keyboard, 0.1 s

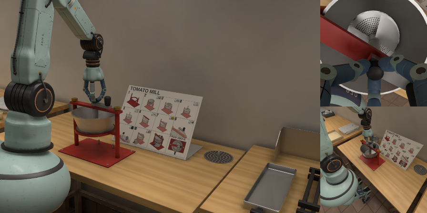R -281 362 1364, 1 100 2, 88 0 -47, 14, tips 0 -13 144, 14 7 145, -13 8 145. Base. Camera 616, 1 27 96, 100 -3 0

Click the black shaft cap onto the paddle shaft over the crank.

> r3 z11
